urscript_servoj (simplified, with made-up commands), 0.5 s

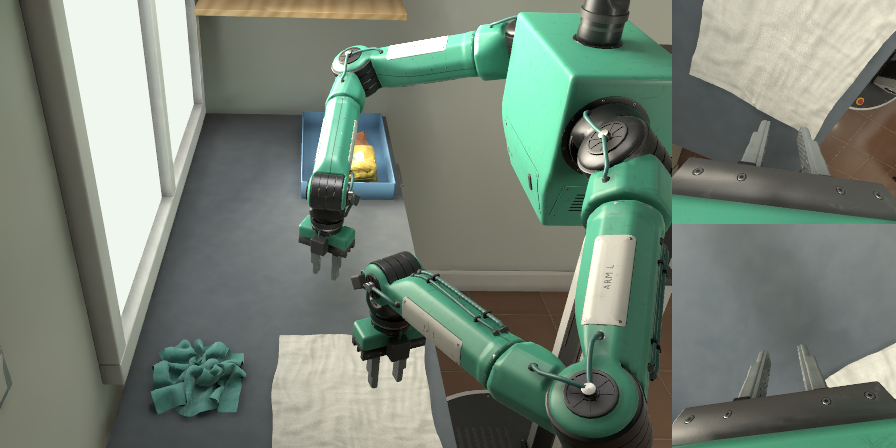R joints 71 26 -104 101 -112 77 19, 494 -76 868, -1 -7 -100, -88 47 -3, 35. L joints 46 65 -72 128 62 -83 -10, 403 295 929, 0 0 -100, -95 -32 0, 34. Torso joints 756. Base. Camera 542 1113 1782, -5 -83 -55, -100 3 3
right: servoj([1.2470, 0.4493, -1.8103, 1.7687, -1.9549, 1.3390, 0.3310])
right: rq_move(175)
left: servoj([0.8082, 1.1384, -1.2588, 2.2289, 1.0876, -1.4559, -0.1714])
left: rq_move(175)
set_torso([0.756])
set_base([0.000, 0.000, 0.0000])

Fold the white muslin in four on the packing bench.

right: servoj([1.1886, 0.2648, -1.7706, 1.7648, -1.9958, 1.3778, 0.0942])
left: servoj([0.8076, 1.1370, -1.2593, 2.2278, 1.0863, -1.4553, -0.1711])
set_base([0.000, 0.000, 0.0005])
